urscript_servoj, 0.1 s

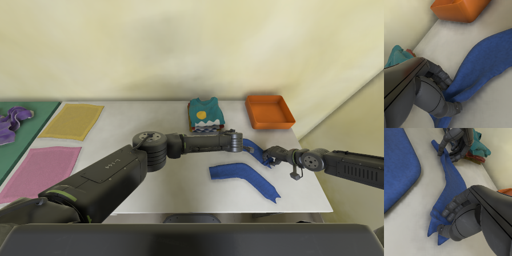R joints 72 80 -121 104 88 -8 -21, 387 -355 793, 0 0 -100, 79 62 0, 14, tips 13 26 104, 17 52 105, 4 52 105, -10 51 102, -23 53 92. L joints 55 -12 -96 62 21 -65 80, 479 -186 794, -1 0 -100, -98 21 0, 33, tips 13 -16 104, 17 -61 105, 3 -61 105, -10 -62 102, -23 -64 91. Torso joints 765. Base. Head 0 54. Camera 126 -3 1425, 58 0 -81, 0 -100 0
servoj([1.2486, 1.4001, -2.1042, 1.8226, 1.5277, -0.1421, -0.3674]) # right
rq_move(212) # right
set_thumb([0.013, 0.026, 0.104]) # right
set_index([0.017, 0.052, 0.105]) # right
set_middle([0.004, 0.052, 0.105]) # right
set_ring([-0.010, 0.051, 0.102]) # right
set_little([-0.023, 0.053, 0.092]) # right
servoj([0.9625, -0.2050, -1.6703, 1.0817, 0.3676, -1.1408, 1.3911]) # left
rq_move(150) # left
set_thumb([0.013, -0.016, 0.104]) # left
set_index([0.017, -0.061, 0.105]) # left
set_middle([0.003, -0.061, 0.105]) # left
set_ring([-0.010, -0.062, 0.102]) # left
set_little([-0.023, -0.064, 0.091]) # left
set_torso([0.765])
set_base([0.000, 0.000, 0.0000])
set_head([-0.0016, 0.9483])

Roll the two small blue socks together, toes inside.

servoj([1.2495, 1.3905, -2.1010, 1.8196, 1.4968, -0.1452, -0.3309]) # right
rq_move(232) # right
set_thumb([0.013, 0.030, 0.104]) # right
set_index([0.018, 0.050, 0.105]) # right
set_middle([0.004, 0.048, 0.105]) # right
set_ring([-0.010, 0.046, 0.102]) # right
set_little([-0.023, 0.047, 0.092]) # right
rq_move(174) # left
set_thumb([0.013, -0.020, 0.104]) # left
set_index([0.017, -0.056, 0.105]) # left
set_middle([0.003, -0.056, 0.105]) # left
set_ring([-0.010, -0.057, 0.102]) # left
set_little([-0.023, -0.058, 0.091]) # left
set_base([0.000, 0.000, 0.0001])
